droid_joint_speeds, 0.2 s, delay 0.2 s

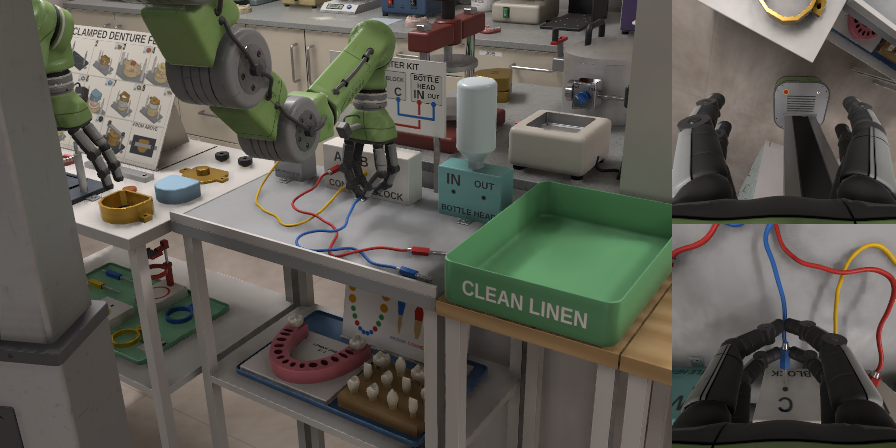R joints 16 28 6 72 121 148 36, 545 -325 908, -11 4 -99, 37 93 0, 0, tips 18 -5 147, 18 7 147, -18 12 145, -18 -10 145. L joints -10 -45 75 88 106 164 -154, 360 147 987, 0 0 -100, 0 -100 0, 126, tips 18 74 147, 18 -74 147, -18 -74 147, -18 74 147. Torso joints 787. Base. Camera -804 -604 1459, 88 22 -41, 22 -97 -5

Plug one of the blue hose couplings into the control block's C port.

[0.01, 0.14, -0.08, -0.12, 0.11, -0.14, 0.10, 1.00, 0.000, 0.000, 0.000, 0.000, 0.000, 0.000, 0.000, 0.000, 0.000, 0.000, 0.000, 0.000, 0.00, -0.01, 0.00, 0.01, 0.00, 0.00, 0.00, 0.00, 0.000, 0.000, 0.000, 0.000, 0.000, 0.000, 0.000, 0.000, 0.000, 0.000, 0.000, 0.000, 0.000, 0.000, 0.000, 0.00]
